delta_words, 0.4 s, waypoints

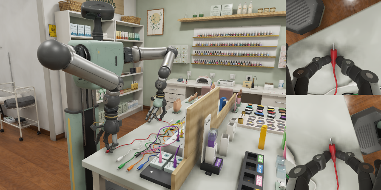R -150 455 845, -6 100 -4, -65 0 76, 6, tips 0 -13 145, 23 87 140, 0 11 146, -23 86 141. L 116 454 1269, -1 100 4, 87 -1 48, 7, tips 0 13 145, 23 -87 141, 0 -11 146, -23 -93 137. Base. Camera 1323, 0 23 97, 100 -1 0

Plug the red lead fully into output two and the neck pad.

R left 49 near 29 tipnear 8 cw 11 tipleft 11 close 6t500504498i500500500m500495498r500500500 L left 1 down 1 away 49 tipaway 13 cw 25 tipleft 4 close 7t500496498i500500500m500506498r500500500 B500500500
